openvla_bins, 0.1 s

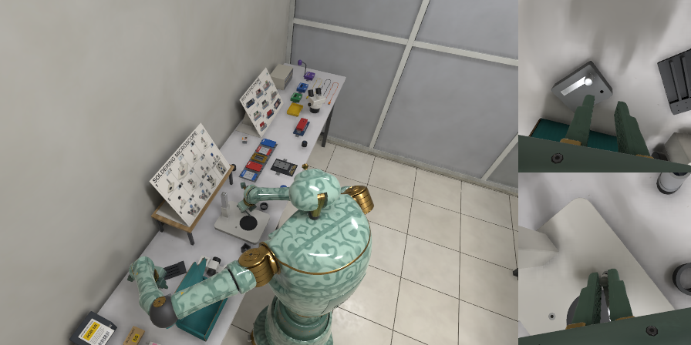R -76 191 1681, -24 43 87, 76 -48 44, 10. L -414 511 1378, 18 68 72, 29 -73 62, 26. Base. Camera 1443, 1 -67 -75

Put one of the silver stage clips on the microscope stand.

128 128 128 128 128 128 0 124 133 127 126 128 128 60 128 128 128
